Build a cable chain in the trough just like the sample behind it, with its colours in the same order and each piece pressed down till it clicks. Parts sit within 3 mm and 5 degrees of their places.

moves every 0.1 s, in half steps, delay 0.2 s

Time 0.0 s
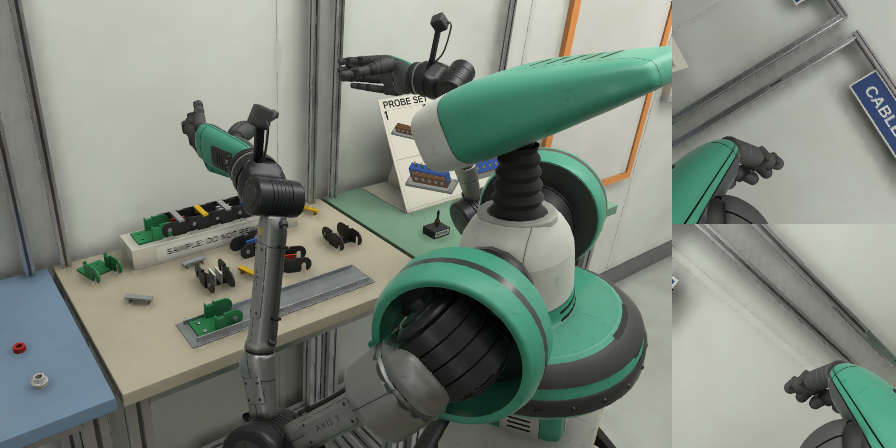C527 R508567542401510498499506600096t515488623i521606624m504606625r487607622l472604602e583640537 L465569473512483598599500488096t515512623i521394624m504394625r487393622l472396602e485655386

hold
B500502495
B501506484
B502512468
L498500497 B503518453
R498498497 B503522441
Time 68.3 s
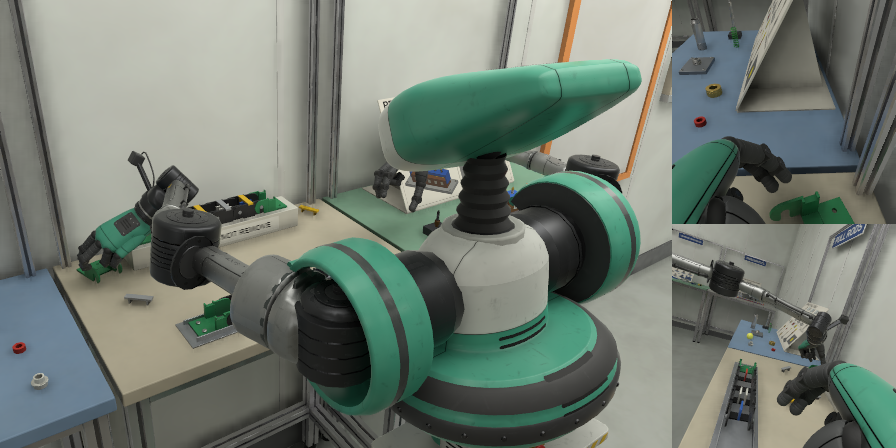C527 R540635541472580447415453474069t515505625i523589625m506589626r490540566l478539559e627610513 L390656510455582536562500578065t515493625i524413626m506413625r490459566l479461560e452606432

L482516517500498500500
L483522519
L487522514
L491516508
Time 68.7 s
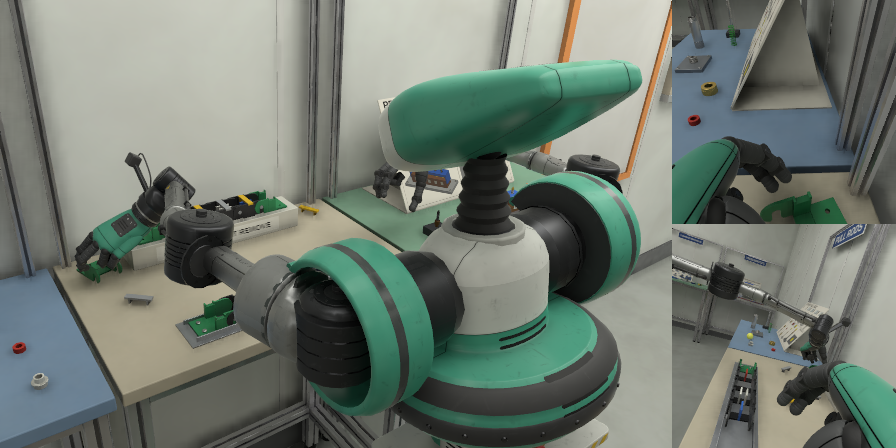C527 R540635541472580447415453474069t515505625i523589625m506589626r490540566l478539559e627610513 L387658512455582535561500579065t515493625i524413626m506413625r490459566l479461560e459609439

L495512503e562520536
hold
L502504499
hold
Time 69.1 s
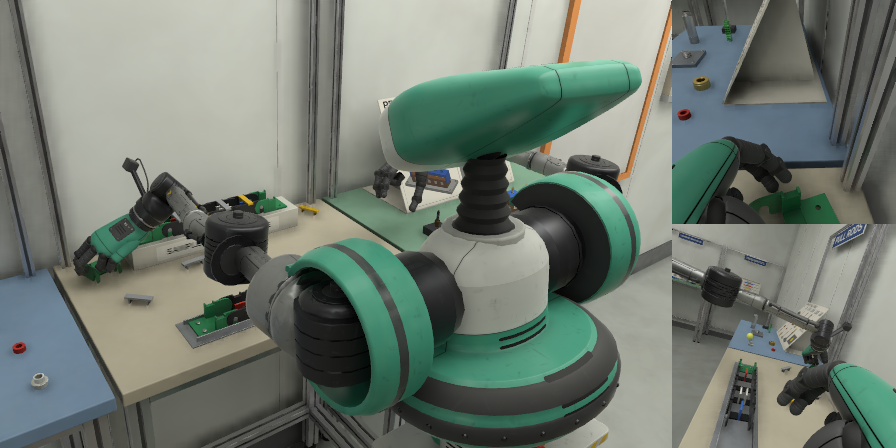C527 R540635541472580447415453474069t515505625i523589625m506589626r490540566l478539559e627610513 L385661513455582535562500579065t515493625i524413626m506413625r490459566l479461560e468612445

hold
L502490499502500499500e457486474
L509482495e422474448
L509478488500500500500e432472449
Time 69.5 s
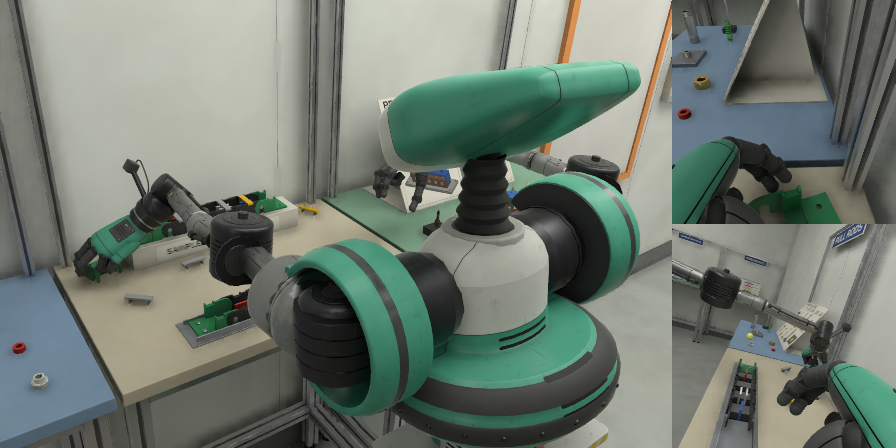C527 R540635541472580447416453474069t515505625i523589625m506589626r490540566l478539559e627610513 L386660514455582535562500579065t515493625i524413626m506413625r490459566l479461560e467612444

L511480487
L514474488
L511478491
L506488494
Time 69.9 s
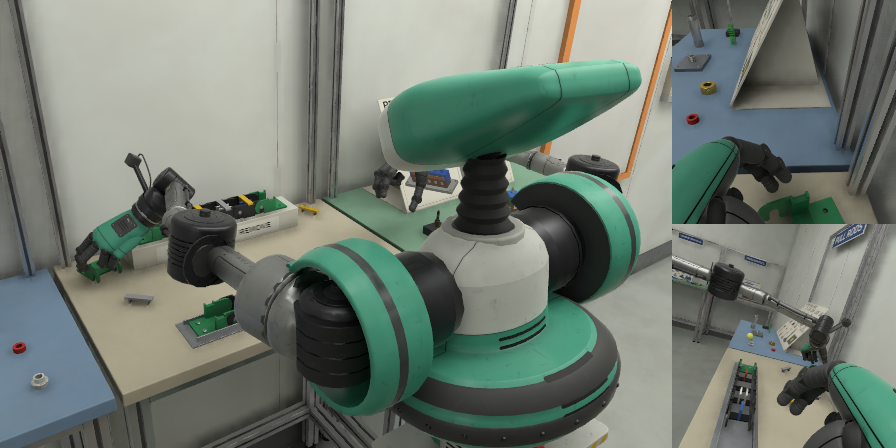C527 R540635541472580447415453474069t515505625i523589625m506589626r490540566l478539559e627610513 L388656511455582536561500579065t515493625i524413626m506413625r490459566l479461560e455607435

hold
hold
hold
L500478500
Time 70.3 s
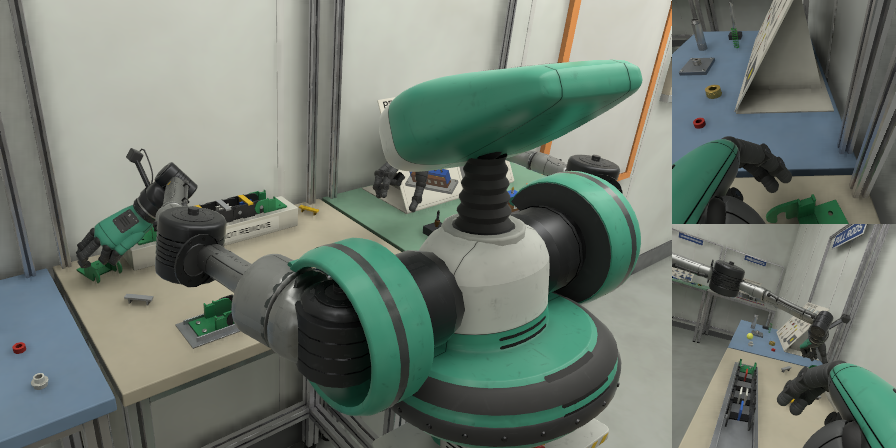C527 R540635541472580447415453474069t515505625i523589625m506589626r490540566l478539559e627610513 L389655511455582536561500579065t515493625i524413626m506413625r490459566l479461560e454606434

L500460500
L503464498
L507488496
L505514497
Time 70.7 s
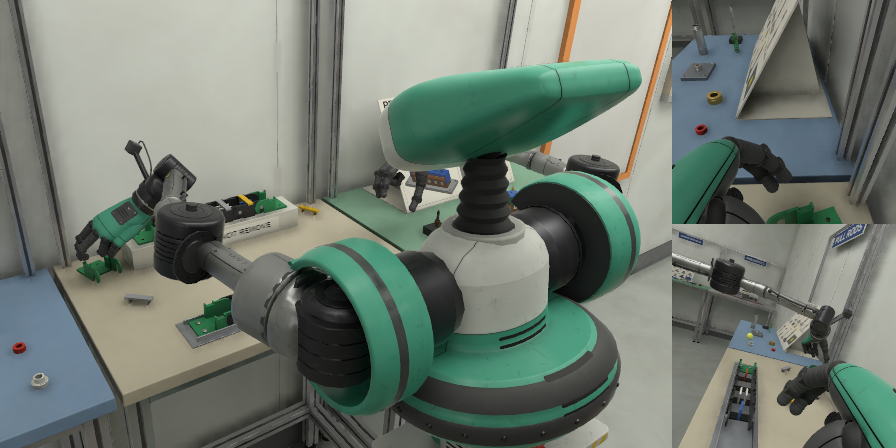C527 R540635541472580447415453474069t515505625i523589625m506589626r490540566l478539559e627610513 L389649511455582535561500579065t515493625i524413626m506413625r490459566l479461560e453604433

L502530499
L500524500
hold
hold
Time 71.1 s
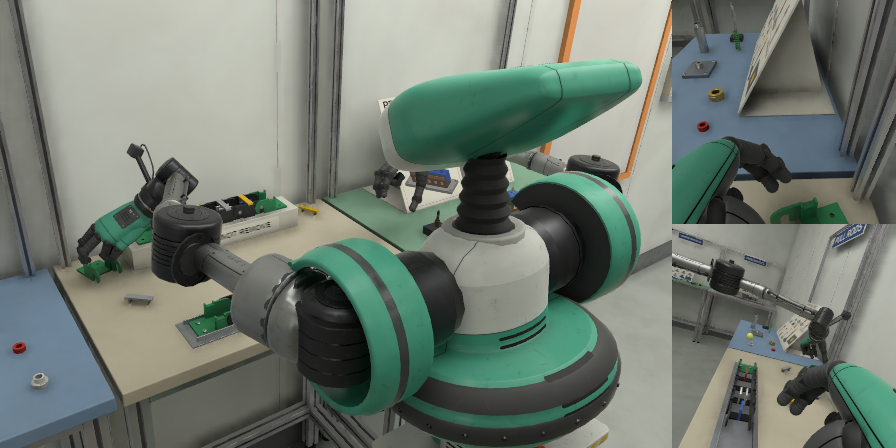C527 R540635541472580447415453474069t515505625i523589625m506589626r490540566l478539559e627610513 L390653510455582535561500579065t515493625i524413626m506413625r490459566l479461560e452605433

hold
L493514504
L485528511
L483534514
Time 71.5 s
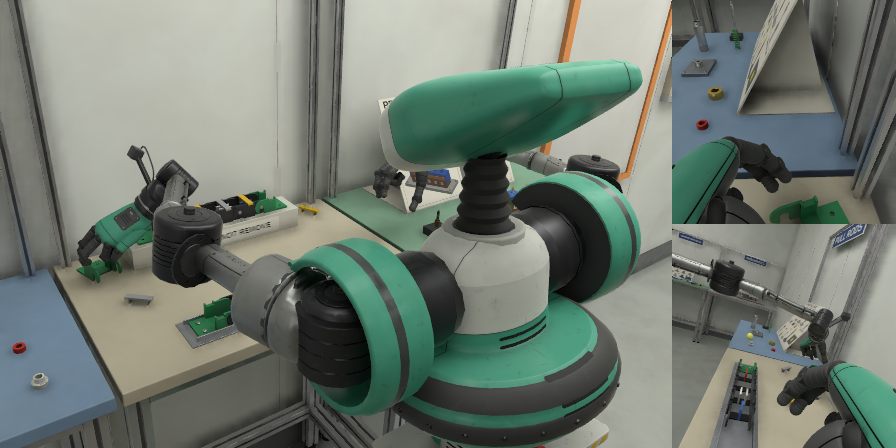C527 R540635541472580447415453474069t515505625i523589625m506589626r490540566l478539559e627610513 L389654510455582536561500579065t515493625i524413626m506413625r490459566l479461560e453606434

R500500500 L483530514
L487522510
L495514503e561520539
Le539512524
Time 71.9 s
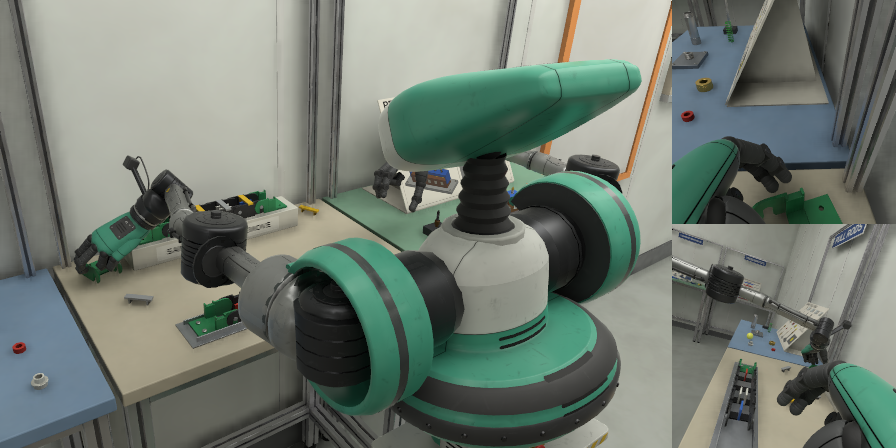C527 R540635541472580447415453474069t515505625i523589625m506589626r490540566l478539559e627610513 L386660513455582535562500579065t515493625i524413626m506413625r490459566l479461560e464612442

hold
hold
hold
L500500500t500495500i500505500m500506500
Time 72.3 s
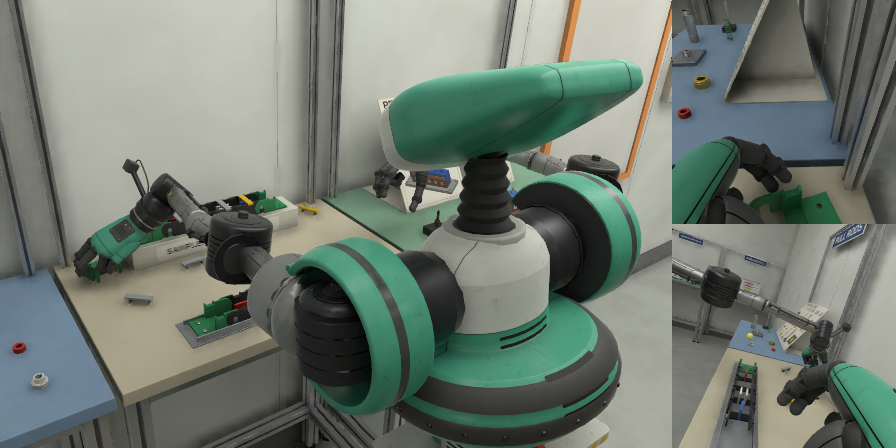C527 R540635541472580447415453474069t515505625i523589625m506589626r490540566l478539559e627610513 L385661513455582535562500579065t515493625i524413626m506413625r490459566l479461560e469613445

Lt500489500i500511500m500511500
Lt500489500i500511500m500512500
Lt500491500i500505500m500505500
Lt500500499i500501500m500501500
Lt500489498i499505499m500506498r500500498l500500499
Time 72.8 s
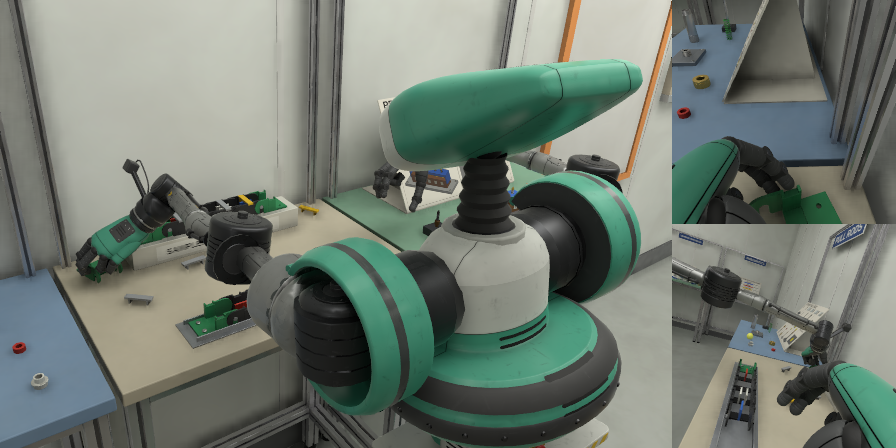C527 R540635541472580447415453474069t515505625i523589625m506589626r490540566l478539559e627610513 L385661513455582535562500579050t515487625i524423626m506421626r490459566l479461560e469613445

Lt501478496i499511498m500511497r500500497l500500497
Lt502471494i499514498m499515496r500500497l501500497
Li499511498r500500497
Lt502471493i499512498m500518495r500500497l501499498
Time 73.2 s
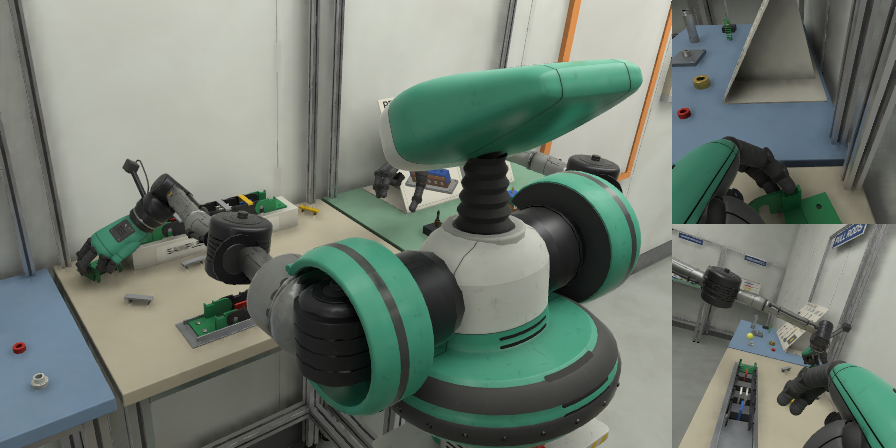C527 R540635541472580447415453474069t515505625i523589625m506589626r490540566l478539559e627610513 L385661513455582535562500579046t516484624i524426625m506421626r490459564l479461557e469613445

Lr500500497l500500498
Lr500500497l500500498
Lr500500497l500500498
L498488501e477490488
L500464500r500499498l500499498e449474471
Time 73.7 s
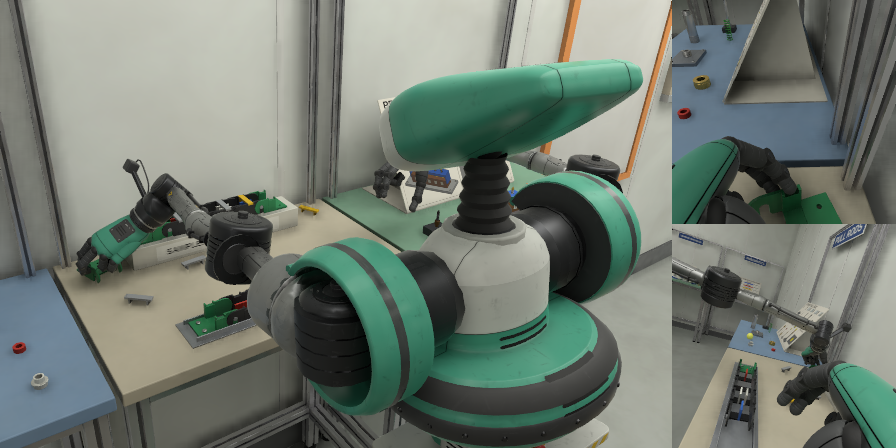C527 R540635541472580447415453474069t515505625i523589625m506589626r490540566l478539559e627610513 L385661513455582535562500579046t516484624i524426625m507421626r490460560l479460554e469613445

L506440499500504500500
L517424497500510500500
L532422496500518500500i498513497r499499499l500499499
L555424496500526500500
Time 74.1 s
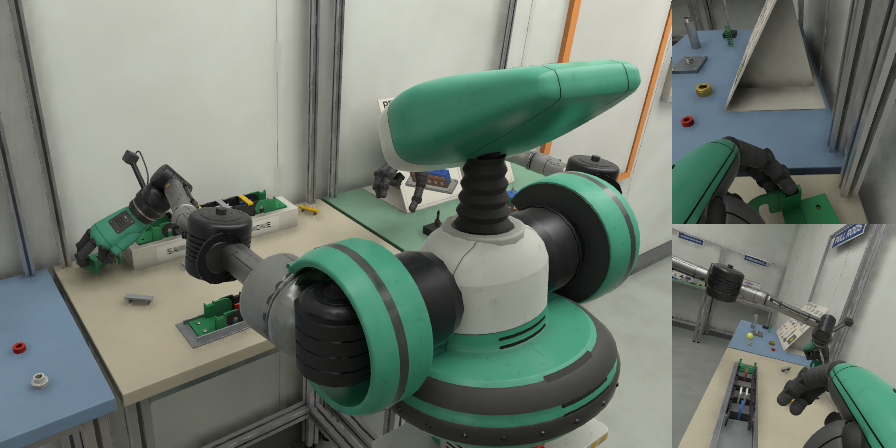C527 R540635541472580447415453474069t515505625i523589625m506589626r490540566l478539559e627610513 L386653514455582536563500578046t516484624i524426625m507421626r490459557l479459552e456606437

L579430497500534500500
L594440495500540500500r500499499
L603452494499542498500e465468439
L607462494499546498500e473472444
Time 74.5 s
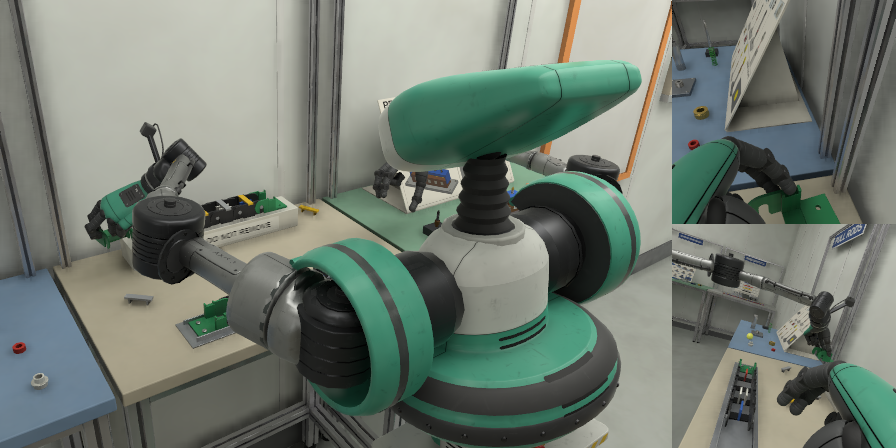C527 R540635541472580447415453474069t515505625i523589625m506589626r490540566l478539559e627610513 L400638513463582544577501564046t516484624i524426625m507421626r490458557l478458551e444597422

L611470497499550498500e479480455
L611478497497552499500e481488455
L611482497497552499500e485492462
L612486498500554500500e488494468
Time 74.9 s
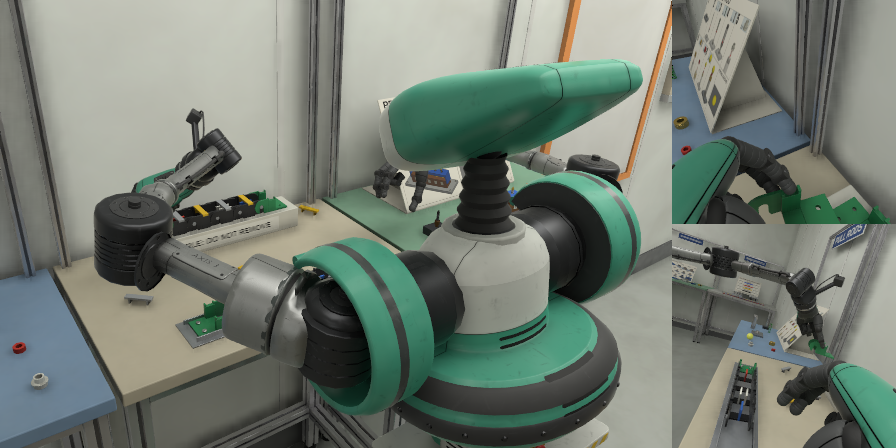C527 R540635541472580447416453474069t515505625i523589625m506589626r490540566l478539559e627610513 L420631512477582553592501539046t516484624i524426625m507421626r490457556l478458551e440593413

L612490498500556500500e490494471
L612492498497556499500
L613496500497556499500
L611500501500556500500
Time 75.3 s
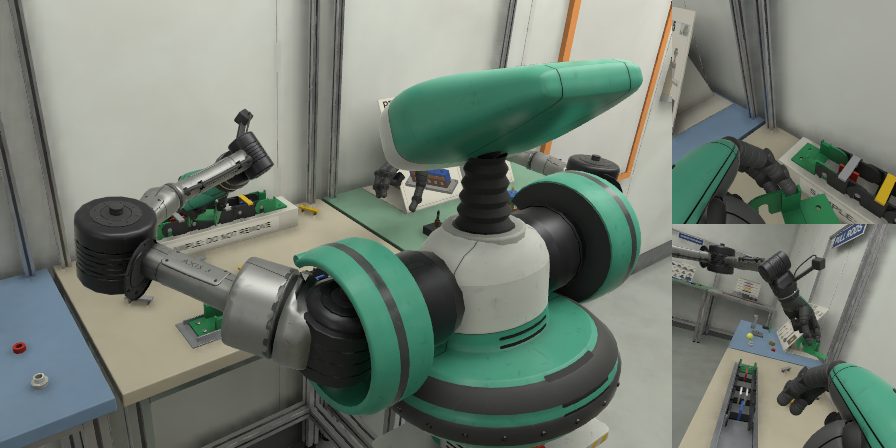C527 R540635541472580447416453474069t515505625i523589625m506589626r490540566l478539559e627610513 L447628512501583556600501497046t516484624i524426625m507421626r490457556l478458551e437591406

L613504500500554500500e499502498
L613508500500552500500e500500504
L613512500500550500500e502504512
L611520501498548501500e506510522
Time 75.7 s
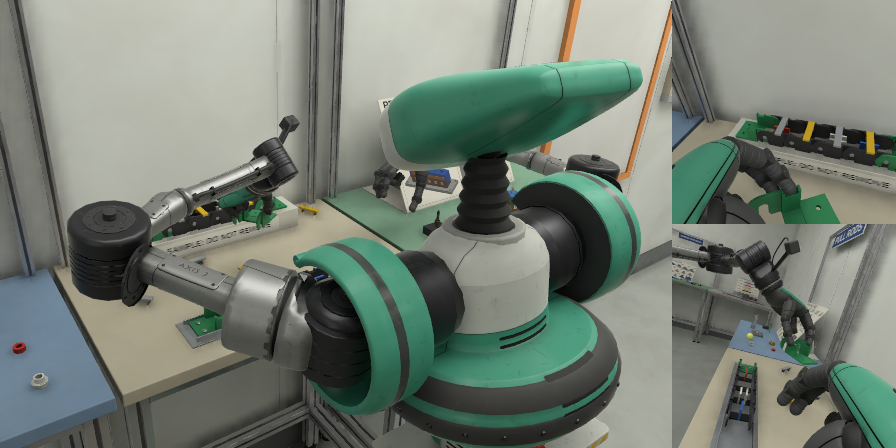C527 R540635541472580447415453474069t515505625i523589625m506589626r490540566l478539559e627610513 L471629512521583551591502459046t516484624i524426625m507421626r490457556l478458551e437592406

L607526501500544500500e509510527
L601542500500540500500e512516532
L588554501499534498500e513524534
L561562502500528500500e509526525
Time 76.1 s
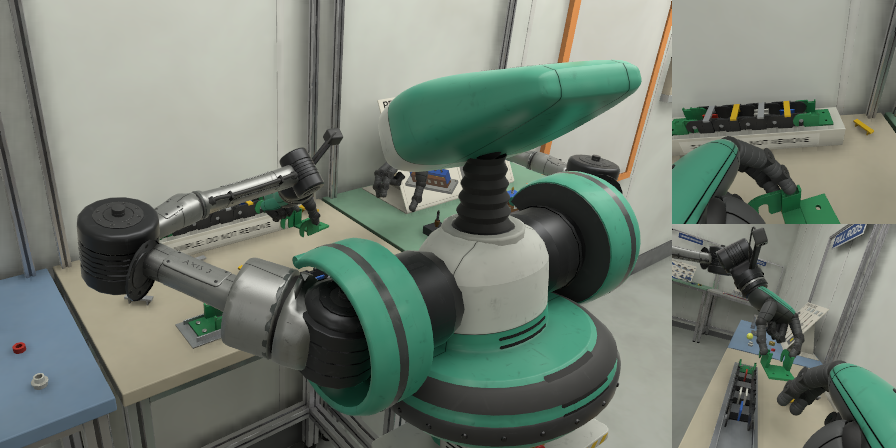C527 R540635541472580447416453474069t515505625i523589625m506589626r490540566l478539559e627610513 L492632512535584542575502434046t516484624i524426625m507421626r490457556l478458551e438593410

L535568501500520500500
L514558501500512500500
L504544500
L499524498502502499500
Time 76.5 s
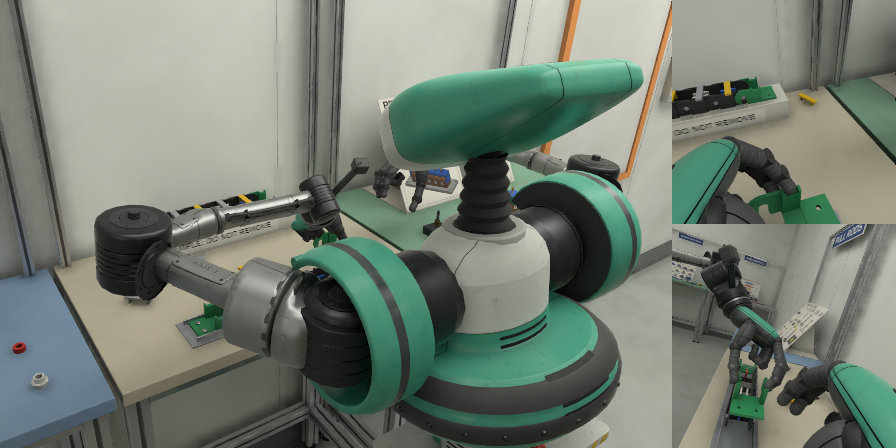C527 R540635541472580447416453474069t515505625i523589625m506589626r490540566l478539559e627610513 L507647512543584532558502419046t516484624i524426625m507421626r490457556l478458551e440600415

hold
hold
L500498500
L498500501
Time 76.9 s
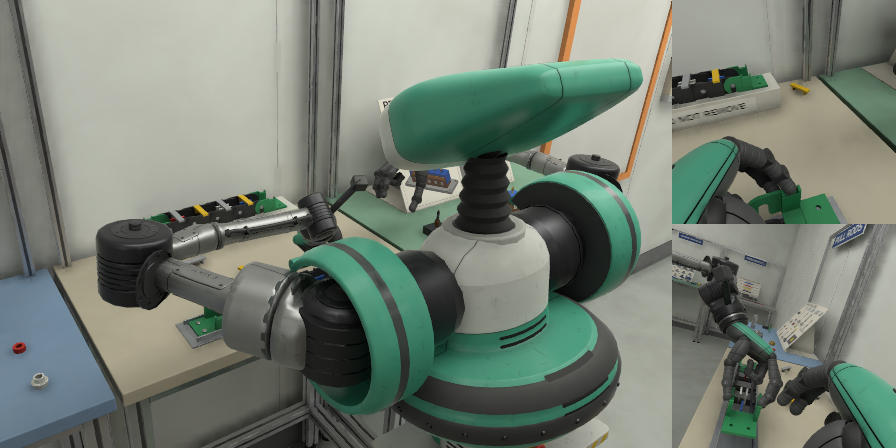C527 R540635541472580447415453474069t515505625i523589625m506589626r490540566l478539559e627610513 L507651512544584532557502418046t516484624i524426625m507421626r490457556l478458551e440602415

L497504502502496496500
L496508500504496495500
L497508499
L499508498502498499500
L500510500
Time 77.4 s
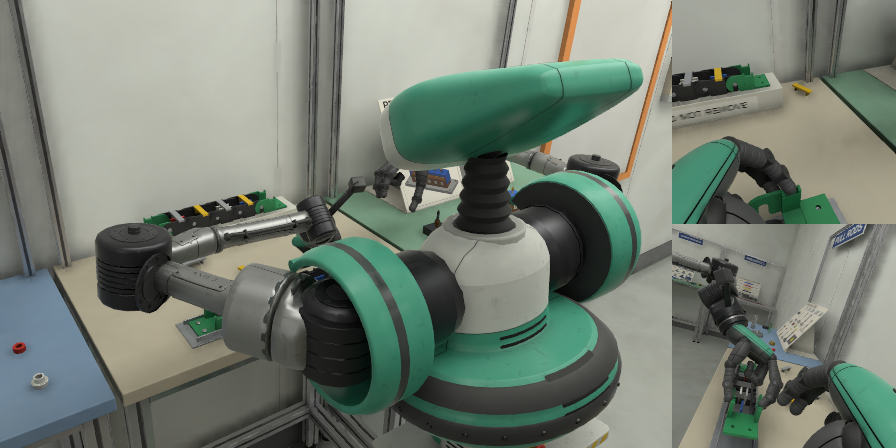C527 R540635541472580447415453474069t515505625i523589625m506589626r490540566l478539559e627610513 L506652512545582535558502419046t516484624i524426625m507421626r490457556l478458551e440604414

L500514500
L500516500
L500518500
L500520500t499471493i499512497m499519494e502508503
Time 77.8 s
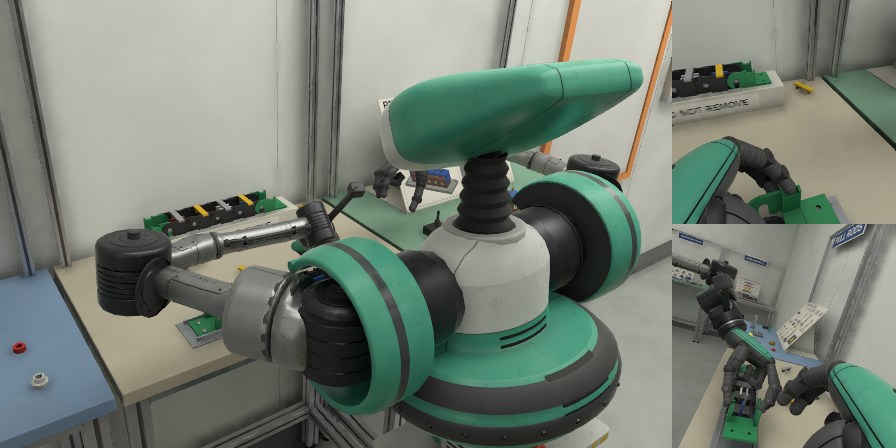C527 R540635541472580447415453474069t515505625i523589625m506589626r490540566l478539559e627610513 L506655512545582535559502419045t517484624i524426625m507421626r490457556l478458551e440606414

L500522500e502508503
L499522498e500508500
L497520499
L497516499
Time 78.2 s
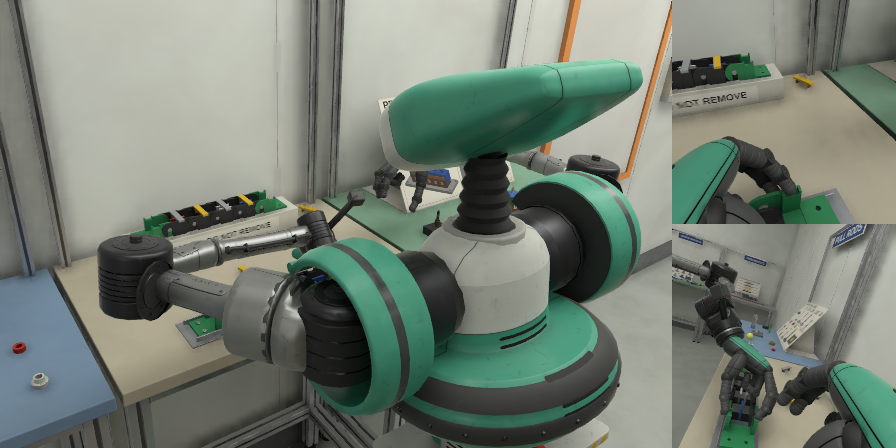C527 R540635541472580447415453474069t515505625i523589625m506589626r490540566l478539559e627610513 L506659512545582535559502419045t516484624i524427625m506422626r490457556l478458551e440608415

L498516501
L498516501
L498518501i499510498m500518494
L498518501
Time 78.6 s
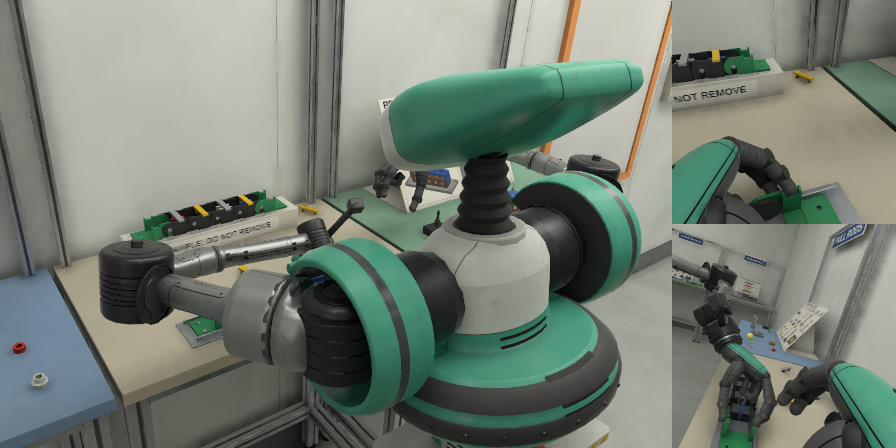C527 R540635541472580447416453474069t515505625i523589625m506589626r490540566l478539559e627610513 L506662512545582536559503419045t516485624i524427625m506422626r490457556l478458551e440610414

hold
hold
L499506503
L499498503
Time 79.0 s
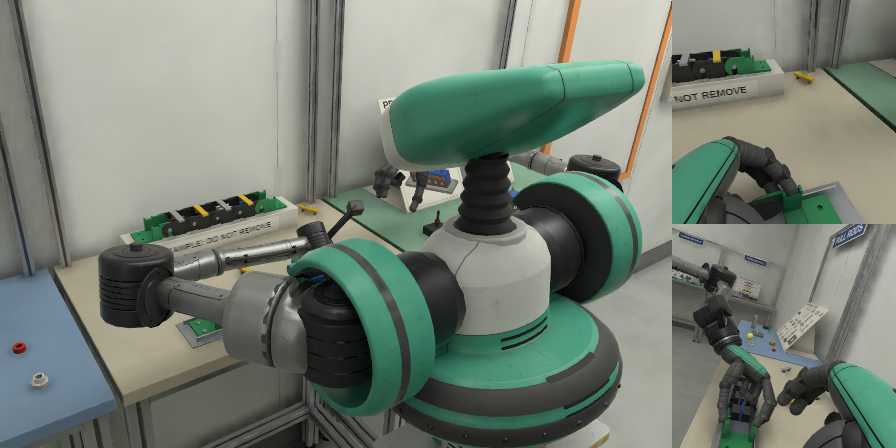C527 R540635541472580447416453474069t515505625i523589625m506589626r490540566l478539559e627610513 L506662512545581537559504419045t516485624i525427625m507422625r490457556l478458551e440610414

L499492503
L498490501
hold
hold
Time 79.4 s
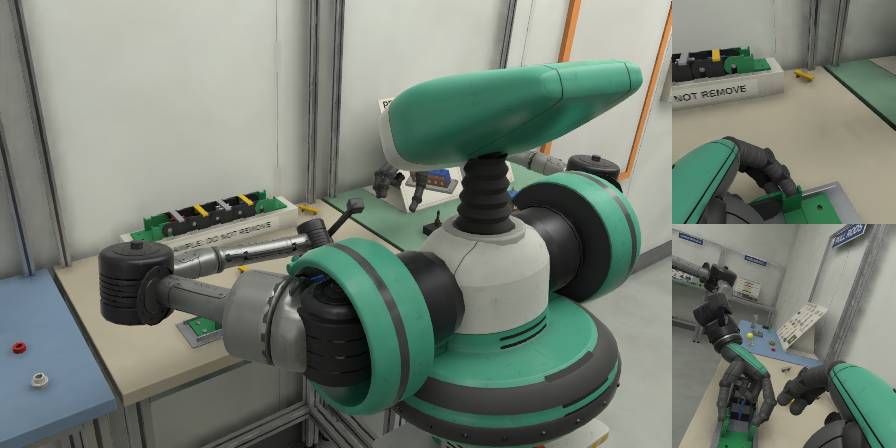C527 R540635541472580447415453474069t515505625i523589625m506589626r490540566l478539559e627610513 L506662512545582535559502419045t515485624i524427625m507422625r490457556l478458551e440610414

L498496501t501477496i499507499m499513496
L498500501t500492499i500502500m500505499
Lt500501500i500499500m500499500
Lt500501500i500498500
Lt500501500i500497500m500498500
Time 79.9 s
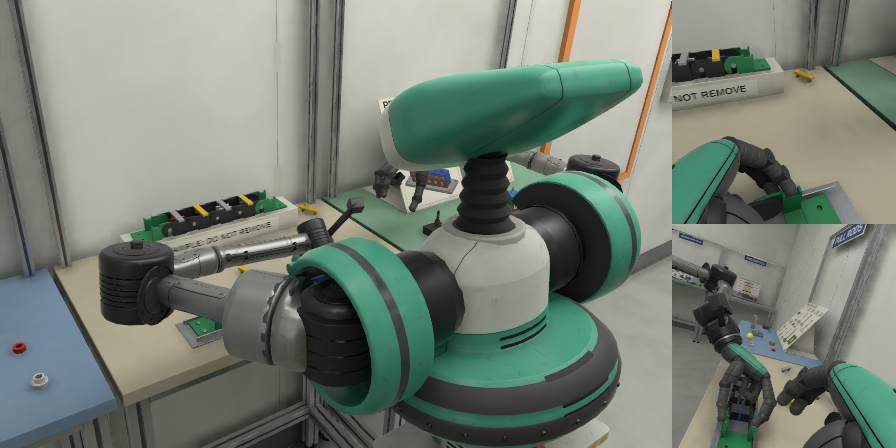C527 R540635541472580447415453474069t515505625i523589625m506589626r490540566l478539559e627610513 L506662512545582535559502419048t515487624i524427625m507421626r490457556l478458551e440610414

Lt500501500i500496500m500498500
Lt500504500i500492500m500495500r500501501l500501501
Lt500509500i500487501m500490500r500503503l500500503
Lm500492500r500502506l501502505
Lt500504500m500496500l500501503
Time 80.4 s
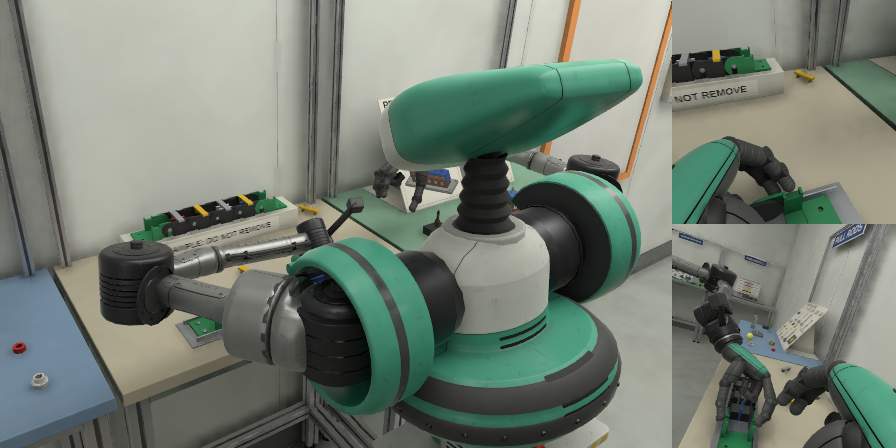C527 R540635541472580447415453474069t515505625i523589625m506589626r490540566l478539559e627610513 L506662512545582535559502419057t515491625i524420625m507417626r490458557l478459552e440610414

L500496500t500501500i499497500m500498500r500500503l501502503
L497480499r500500502l501501503e496482498
L487460498r500500502
L465452495500498500500r500500502l500500502
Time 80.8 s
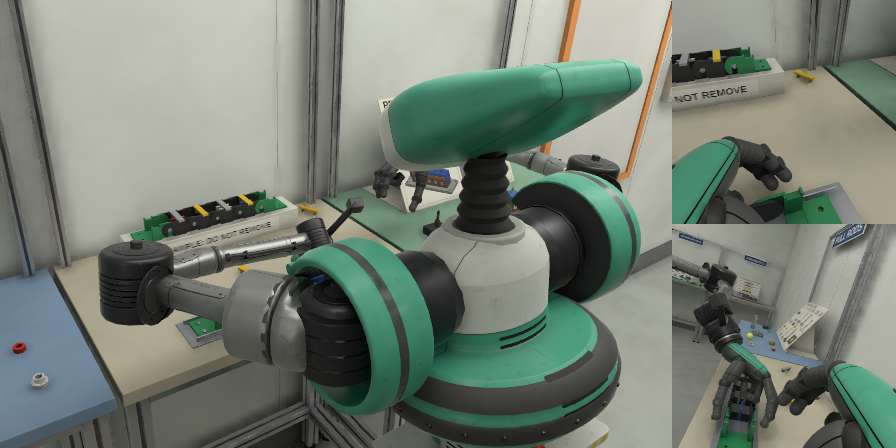C527 R540635541472580447415453474069t515505625i523589625m506589626r490540566l478539559e627610513 L506661512545582535559502419071t515497625i524411626m507410626r490460562l478460556e440609414

L440456493499492498500r500500502
L419466491501486497500r500500502l500500501e478478446
L404472490501482497500e481482442
L397480490501480497500e484490440
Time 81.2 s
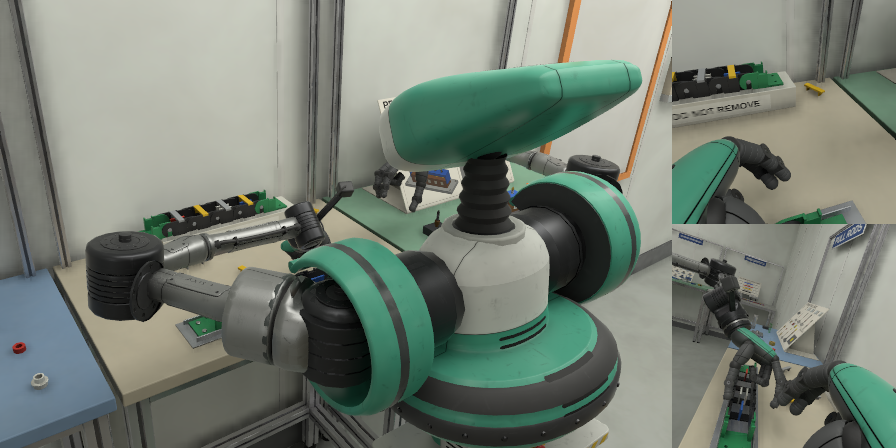C527 R540635541472580447416453474069t515505625i523589625m506589626r490540566l478539559e627610513 L497652511544582537562502422072t515497625i523410626m507409626r490460565l479461559e436603406

L395484489501478497500e486496443
L396492488501478497500e490498450
L400498490501480497500e492502454
L411500493502484499500e496502465
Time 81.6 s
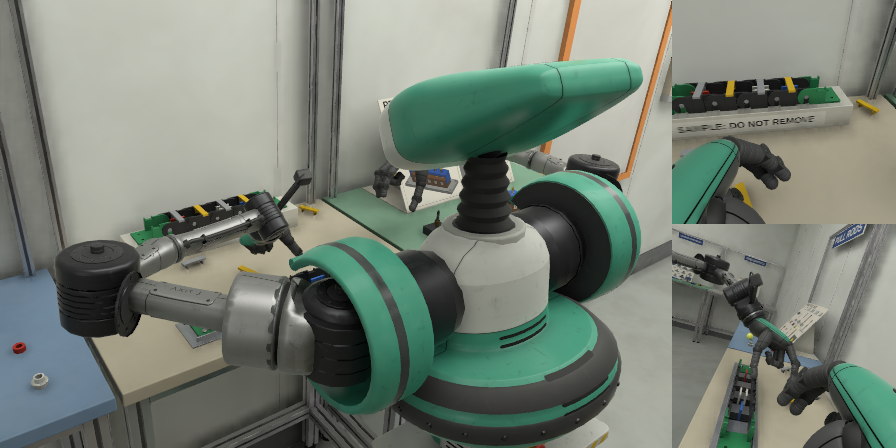C527 R540635541472580447415453474069t515505625i523589625m506589626r490540566l478539559e627610513 L475648509540581544573501432072t515497625i523410626m507409626r490460566l479461560e433602394

L426510492502488499500e498504471
L450520494500492500500
L468524497
L487520498
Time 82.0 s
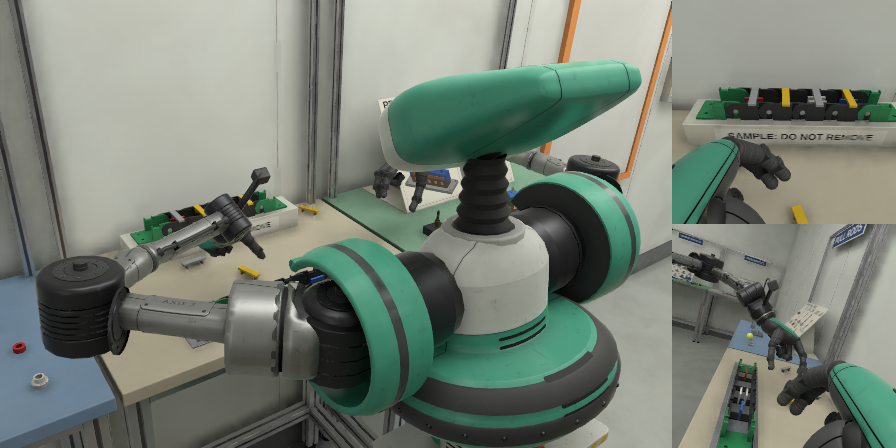C527 R540635541472580447415453474069t515505625i523589625m506589626r490540566l478539559e627610513 L457649507536580549580500440072t515497625i523410626m507409626r490460566l479461560e433602388

hold
hold
hold
hold
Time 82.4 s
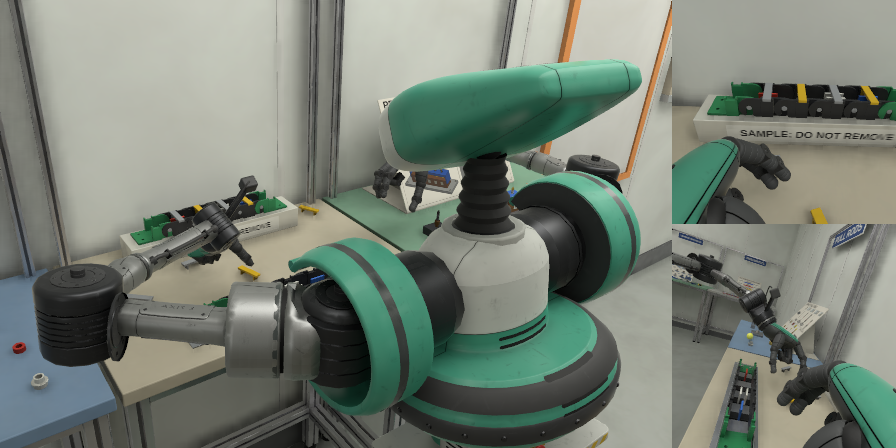C527 R540635541472580447415453474069t515505625i523589625m506589626r490540566l478539559e627610513 L455652507535580549581500441072t515497625i523410626m507409626r490460566l479461560e433603388

hold
Lt500501500i500497500m499506498
Lt500506500i497492500m498523490
Lt500511499i494488499m499542469
Lt500513499i494488498m500537456
Li495493498
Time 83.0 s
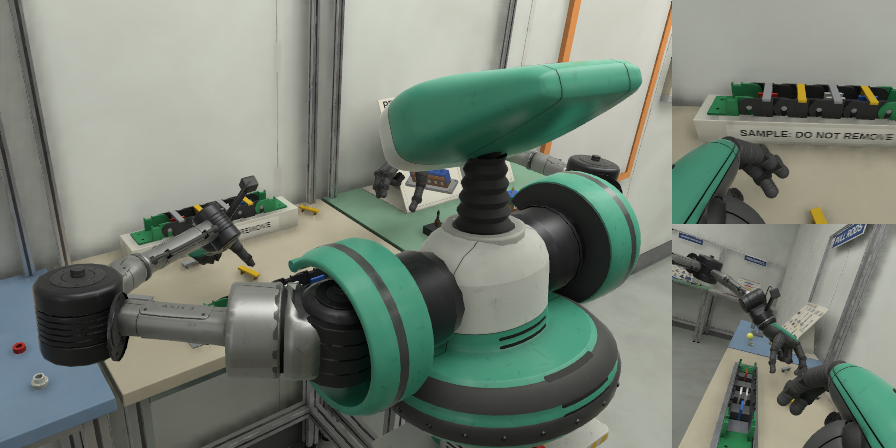C527 R540635541472580447415453474069t515505625i523589625m506589626r490540566l478539559e627610513 L455652507535580549581500441070t515501625i521404626m505428618r490460566l479461560e433603388

hold
Lm501501494
Lm501500495
L501502502t500493501i500503501
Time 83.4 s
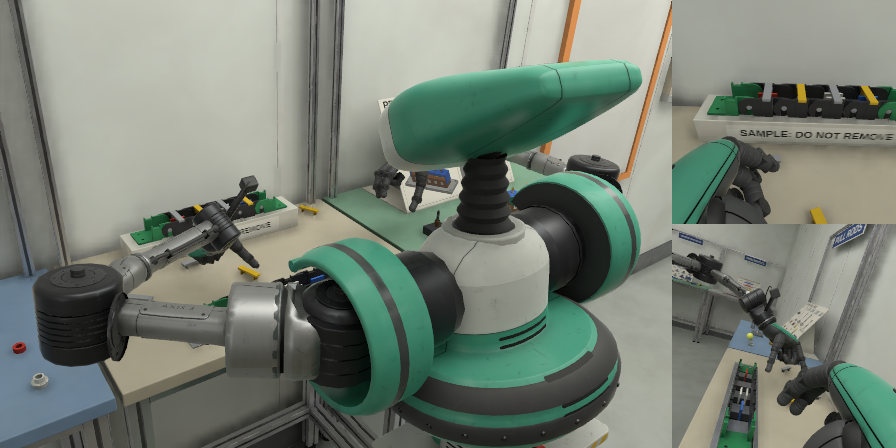C527 R540635541472580447415453474069t515505625i523589625m506589626r490540566l478539559e627610513 L455652507535580549581500441071t515512623i515394624m506457578r490460566l479461560e433603388

L505512509t500488501i500508502
L512526516t500487501i500511502
L516538523t500495500i500507500
L517544525t500496500i500504500
